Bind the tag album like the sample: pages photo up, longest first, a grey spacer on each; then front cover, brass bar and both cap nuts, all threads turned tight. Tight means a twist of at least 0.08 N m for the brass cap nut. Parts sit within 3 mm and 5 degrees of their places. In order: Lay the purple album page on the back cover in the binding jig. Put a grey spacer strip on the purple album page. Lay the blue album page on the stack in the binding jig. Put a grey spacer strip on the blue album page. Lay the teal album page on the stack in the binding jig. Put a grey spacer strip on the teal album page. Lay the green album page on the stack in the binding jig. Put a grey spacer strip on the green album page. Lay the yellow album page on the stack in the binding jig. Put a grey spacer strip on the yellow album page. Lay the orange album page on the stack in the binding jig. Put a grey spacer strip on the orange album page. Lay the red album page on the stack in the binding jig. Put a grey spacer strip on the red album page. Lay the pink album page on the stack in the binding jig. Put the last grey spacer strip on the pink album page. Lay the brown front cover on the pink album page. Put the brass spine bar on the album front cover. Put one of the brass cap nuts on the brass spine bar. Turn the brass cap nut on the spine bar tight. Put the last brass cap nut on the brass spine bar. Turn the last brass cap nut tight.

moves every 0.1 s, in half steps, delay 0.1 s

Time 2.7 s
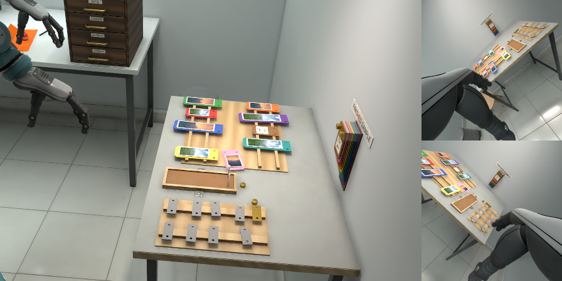C534 R425632456500600500600500499096t515488623i521606624m504606625e364614400 L382630565500600500400500500096t515512623i521394624m504394625e320627607

hold
B502501500
B507503500
B515505499
B522508498
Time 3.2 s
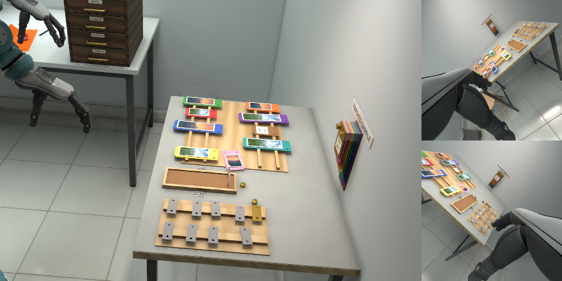C534 R427632457500600500600500499096t515488623i521606624m504606625e366614401 L383630565500600500400500500096t515512623i521394624m504394625e321627608

B529510498
B536513498
B542515497
B547517497
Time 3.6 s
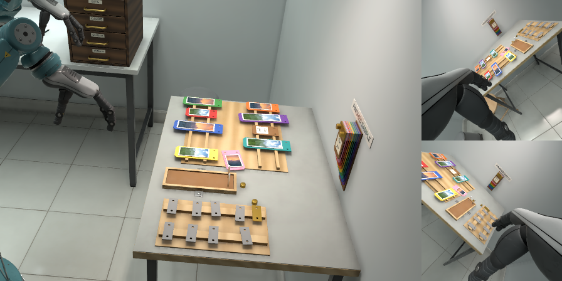C534 R441632461500600500600500499096t515488623i521606624m504606625e378614405 L398630570500600500400500501096t515512623i521394624m504394625e334627612

B551518497
B555520496
B559521496
B562522496
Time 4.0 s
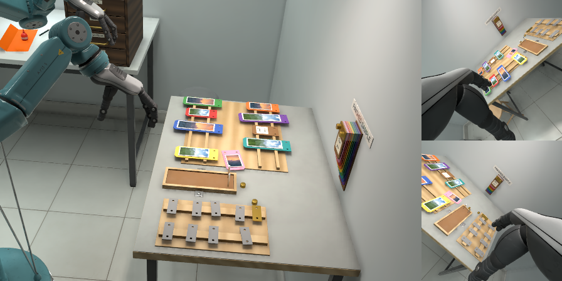C534 R465632468500600500600500497096t515488623i521606624m504606625e400614412 L423630577500600500400500502096t515512623i521394624m504394625e358627619

B563523496
B564523496
B565523496
B564523496
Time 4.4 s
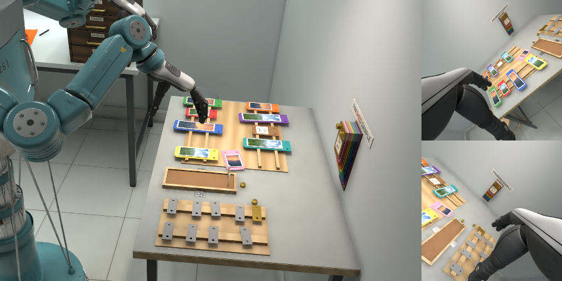C534 R493632476500600500600500496096t515488623i521606624m504606625e427614420 L453630585500600500400500503096t515512623i521394624m504394625e389627628

B563523496
B561522496
B558520496
B554519496
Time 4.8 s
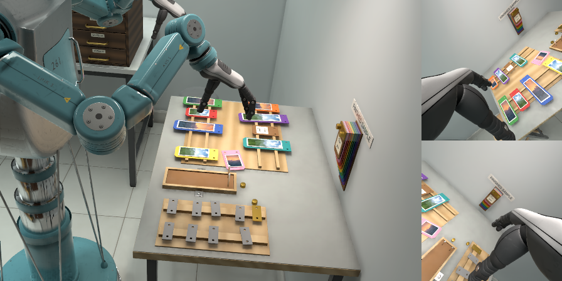C534 R522632483500600500600500495096t515488623i521606624m504606625e455614429 L483630593500600500400500505096t515512623i521394624m504394625e419627637

B549518497
B544516497
B538514497
B532512498
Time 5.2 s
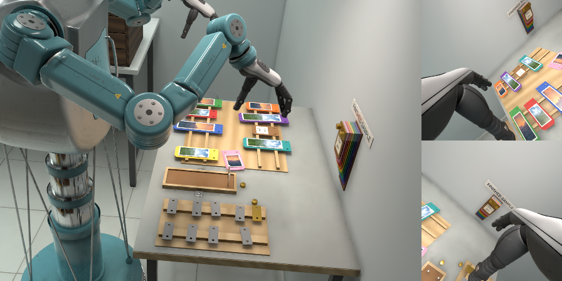C534 R543632488500600500600500494096t515488623i521606624m504606625e477614435 L506630599500600500400500506096t515512623i521394624m504394625e443627644

B526509499
B519506499
B512504499
hold
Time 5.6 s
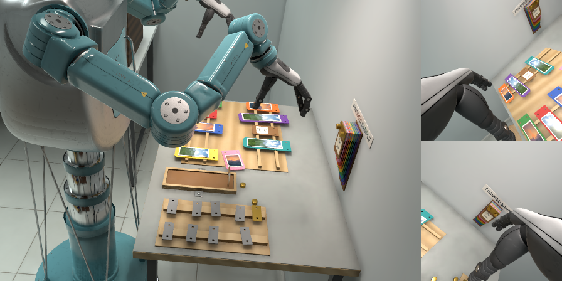C534 R554632491500600500600500493096t515488623i521606624m504606625e489614438 L517630601500600500400500506096t515512623i521394624m504394625e456627647

hold
hold
hold
hold
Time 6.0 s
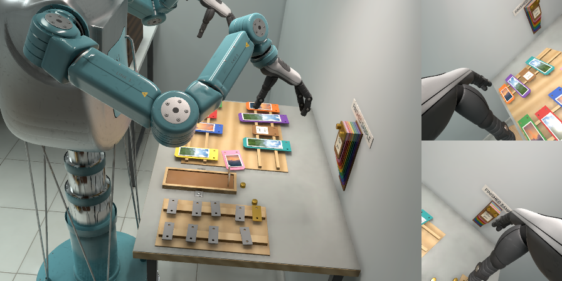C534 R554632491500600500600500493096t515488623i521606624m504606625e490614438 L517630601500600500400500506096t515512623i521394624m504394625e457627647

hold
hold
hold
R500508500e500516504 L500508500e497502505
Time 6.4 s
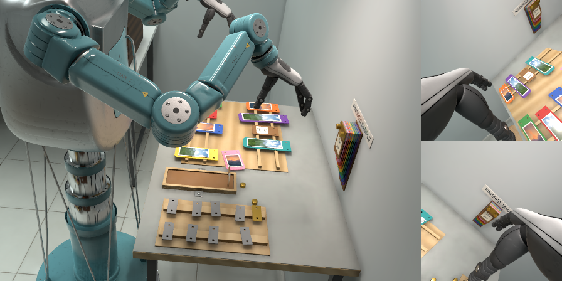C534 R554632491500600500600500493096t515488623i521606624m504606625e490614438 L517630601500600500400500506096t515512623i521394624m504394625e458627647

R502522501e501538510 L502522501e497508510
R502538501e504558514 L502536501e497518512
R500548500e504568514 L503546499e496526514
R500556500e503572511 L501556498e490532513
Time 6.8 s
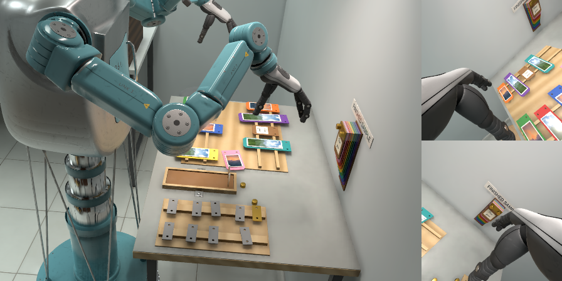C534 R554638491500600500600500493096t515488623i521606624m504606625e490621440 L517636601500600500400500506096t515512623i521394624m504394625e457630649

R500550500e504564509 L500550500e494532510
R500544500e507558509 L499544502e497530510
R500542500e507556509 L502542501499500502500e498520515
R500544500e507556509 L504546500e497514517
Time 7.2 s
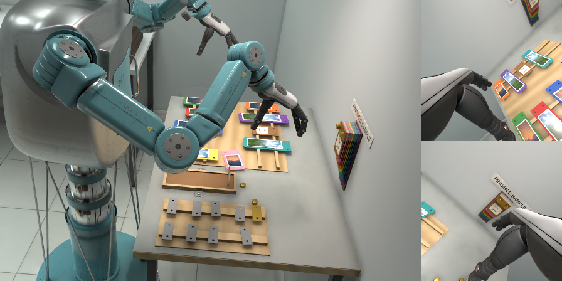C534 R554649491500600500600500493096t515488623i521606624m504606625e491635442 L517647601500600500400500506096t515512623i521394624m504394625e455636652

R502540501e509552508 L504546500501500503500e503520511
R500538500e508554510 L504548500501500503500e507534504
R500538500e508556510 L507550500500500504500e509542501
R500536500e509556512 L507548500500500504500e512542500
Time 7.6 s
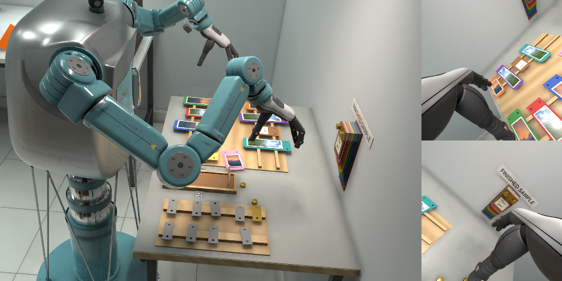C534 R554658491500600500600500493096t515488623i521606624m504606625e492647444 L518657601498600500400498506096t515512623i521394624m504394625e456642654

R498526499e513550514 L504536500e513536501
Re508532514 L503518499e509520501
hold
R497498501
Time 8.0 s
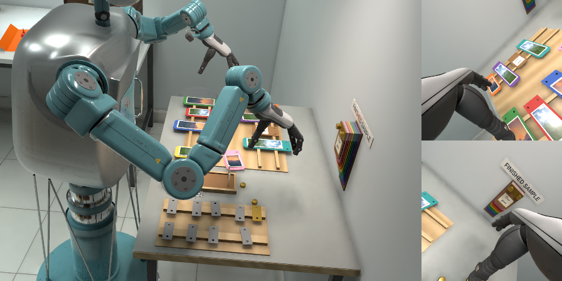C534 R555662491500600500600500493096t515488623i521606624m504606625e494658446 L519663601496600500400496506096t515512623i521394624m504394625e458649654

hold
hold
R491506488500478500500t500501501i500499501m500498500 L512506495500522500500t500499500i500501500m500502500
R479508472500454500500t500507501i500493501m500493500 L524508491500544500500t500493501i500507501m500507500
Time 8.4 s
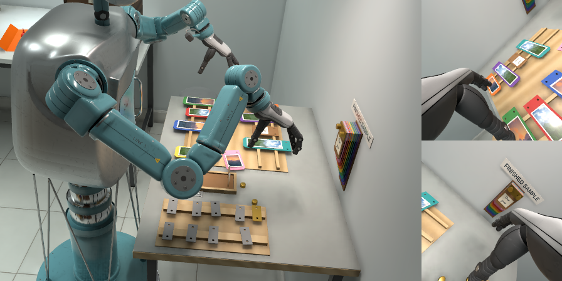C534 R554662491500600500600500495096t515488623i521606624m504606625e494658446 L519664601496600500400496508096t515512623i521394624m504394625e458649654

R468512456500446500500t500511501i500488501m500488500 L539510485500550500500t500489501i500512501m500512500
R460516446500446500500t500514501i500486501m500488500 L550514483498552499500t500485501i500514501m500512500
R451518437503446499500t500512500i500489500m500488500 L559518479499552497500t500488500i500512500m500512500
R446520429503446499500t500505500i500498500m500499500 L564518477499552497500t500495500i500503500m500501500
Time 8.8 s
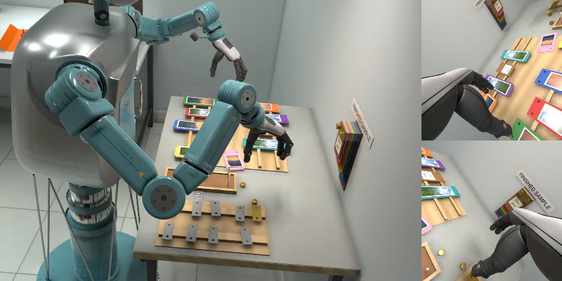C534 R546665481501600500594499535077t515501624i521592626m504594625e486661433 L528666598496600501411496545076t515499624i521408626m504406625e461650653

R444520426500446500500t501518500i500489500m500493500 L567518477499550497500t500482500i500511500m500507500
R444520426500444500500t500502500i500498500m500496500 L567520477498550499500t500498500i500501500m500503500
R443522427502444501500t500513500i500493500m500495500 L567524477498552499500t500488500i500507500m500505500
R444524426502446501500t499494500i500503500m500499500e435494453 L564530477499552497500t500506500i500497500m500501500
